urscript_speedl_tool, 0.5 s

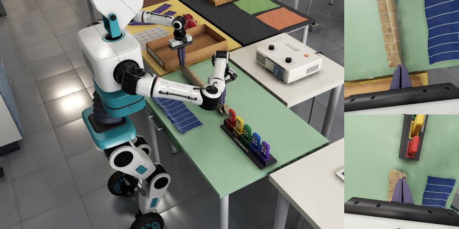R 147 1173 1452, 0 100 0, -89 0 -45, 2. L -45 1174 1833, 0 100 1, -89 0 -45, 2. Base. Camera 1999, -6 65 76, 100 9 0

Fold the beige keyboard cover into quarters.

speedl(in_tool([0.000, 0.115, 0.103, 0.01, 0.00, 0.00]), a=5) # right
rq_move(203) # right
speedl(in_tool([-0.001, 0.115, 0.101, 0.00, 0.01, 0.00]), a=5) # left
rq_move(202) # left
set_base([0.000, 0.000, 0.000])
